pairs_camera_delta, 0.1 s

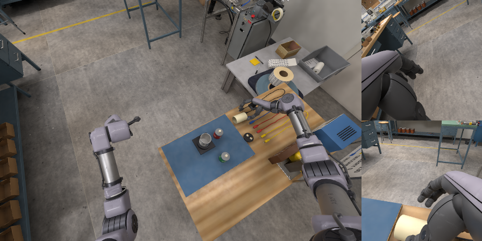R 364 -44 841, -50 54 67, -37 -84 40, 61, tips 15 9 124, 24 85 126, 5 85 125, -11 40 66, -27 38 59. L -294 31 762, 0 35 94, 74 63 -23, 96, tips 15 12 123, 26 -105 124, 5 -106 125, -16 -106 122, -40 -102 103. Base. Camera 826, 0 -43 -90

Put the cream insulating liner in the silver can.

R: position x=+0 y=+4 z=+9 rotation rx=+0.1 ry=+0.0 rz=-0.1 grip=+1 thumb thumb_x=+0 thumb_y=+0 thumb_z=+0 index index_x=+0 index_y=+0 index_z=+0 middle middle_x=+0 middle_y=+0 middle_z=+0 ring ring_x=+0 ring_y=+0 ring_z=+0 little little_x=+0 little_y=+0 little_z=-1 | L: position x=+0 y=+0 z=+0 | base forward=+0 left=+0 turn_left=+0.0
